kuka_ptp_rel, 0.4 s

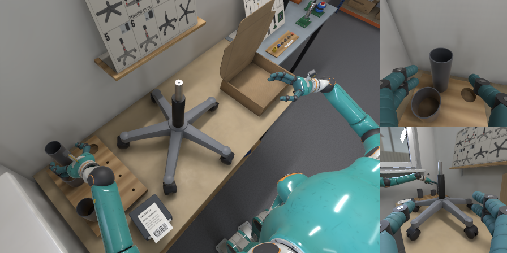R joints 18 57 14 107 141 -55 20, 470 -259 273, 40 91 9, 92 -40 0, 95, tips 0 -57 146, 12 55 147, -12 55 147. L joints 46 68 -14 83 29 -51 136, 688 553 189, 82 33 -46, 37 -93 -1, 83, tips 0 50 146, 12 -50 147, -12 -49 147. Torso joints 437. Base. Camera 205 408 943, 39 -33 -86, -57 -82 6

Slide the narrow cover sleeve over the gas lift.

R: PTP_REL {A1 0.05, A2 0.00, A3 -0.05, A4 -0.04, A5 -0.02, A6 0.01, A7 0.01}
R: GRIP(95.1)
L: PTP_REL {A1 0.80, A2 -0.65, A3 -0.20, A4 -2.34, A5 -0.19, A6 0.83, A7 -0.67}
L: GRIP(83.2)
